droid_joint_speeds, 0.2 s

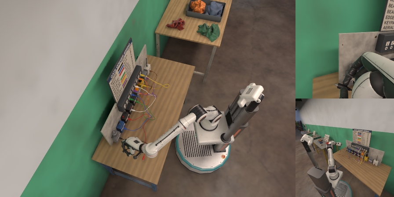R joints -31 32 78 -77 64 116, 806 262 229, 54 17 -82, 47 -87 12, 0, tips 25 51 154, 26 79 156, 9 65 89, -14 61 79, -31 60 72. Torso joints 466. Base. Camera 560 721 1819, 2 -50 -87, -100 5 -5

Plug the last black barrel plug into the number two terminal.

[-0.13, -0.08, -0.30, -0.53, 1.33, -0.17, 1.00, 0.001, 0.010, -0.005, 0.000, -0.005, -0.005, 0.000, 0.000, 0.000, 0.000, 0.000, 0.000, 0.000, 0.000, 0.000, 0.000, 0.000, 0.000, 0.00]
